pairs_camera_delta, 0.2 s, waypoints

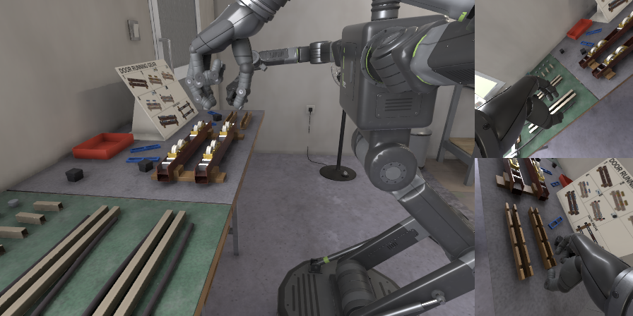R 2 -241 1333, 4 92 39, -81 25 -52, 21, tips 16 22 107, 17 72 107, 6 44 74, -10 40 66, -22 39 60. L -22 -93 460, 3 92 39, 95 10 -31, 33, tips 15 -23 124, 24 -71 125, 6 -71 125, -10 -40 66, -22 -39 60. Base. Camera 1196, -3 -92 -38

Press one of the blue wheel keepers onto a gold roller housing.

R: position x=+1 y=-1 z=+0 rotation rx=+0.1 ry=+0.0 rz=+0.1 grip=+1 thumb thumb_x=+0 thumb_y=+0 thumb_z=-1 index index_x=+0 index_y=+0 index_z=+0 middle middle_x=+0 middle_y=+0 middle_z=+0 ring ring_x=+0 ring_y=+0 ring_z=+0 little little_x=+1 little_y=+0 little_z=+1 | L: position x=+1 y=-1 z=-1 rotation rx=+0.0 ry=+0.0 rz=+0.0 grip=+1 thumb thumb_x=+0 thumb_y=+1 thumb_z=+0 index index_x=+0 index_y=+0 index_z=+0 middle middle_x=+0 middle_y=-1 middle_z=+0 ring ring_x=+0 ring_y=+0 ring_z=+0 little little_x=+0 little_y=+0 little_z=+0 | base forward=+50 left=-20 turn_left=+0.0
